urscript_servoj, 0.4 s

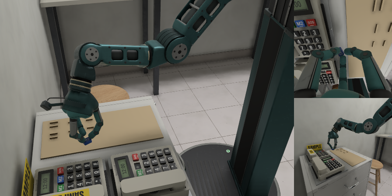R joints -22 36 68 27 -74 136, 564 248 90, 0 0 -100, -41 -91 0, 14, tips 0 -17 152, 11 6 151, -14 8 153. Torso joints 636. Base. Camera 411 914 696, -4 -81 -58, -100 5 0
servoj([-0.3846, 0.6222, 1.1872, 0.4800, -1.2953, 2.3651])
rq_move(231)
set_thumb([0.000, -0.017, 0.152])
set_index([0.011, 0.006, 0.151])
set_middle([-0.014, 0.008, 0.153])
set_torso([0.636])
set_base([0.000, 0.000, 0.0000])

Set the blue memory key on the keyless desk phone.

servoj([-0.4726, 0.5840, 1.2556, 0.6486, -1.5657, 2.0137])
rq_move(255)
set_thumb([0.000, -0.013, 0.151])
set_index([0.011, 0.006, 0.150])
set_middle([-0.009, 0.006, 0.150])
set_base([0.000, 0.000, 0.0001])
